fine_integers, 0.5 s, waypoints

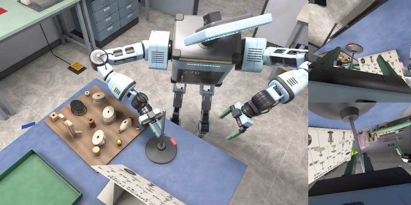R 527 -191 144, 77 61 -19, -62 79 0, 22. L 489 110 201, 13 -55 -82, 98 21 1, 110. Base. Camera 1129 -148 1092, -64 -8 -76, -12 99 0
52693,-19118,14393,-5853,16936,4829,2171,48922,11009,20103,16505,20389,-5039,11000,0,0,0

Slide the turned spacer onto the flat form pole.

49934,-21453,15124,-5859,16949,4826,2171,48918,11008,20110,16505,20389,-5039,11000,1,-5,1
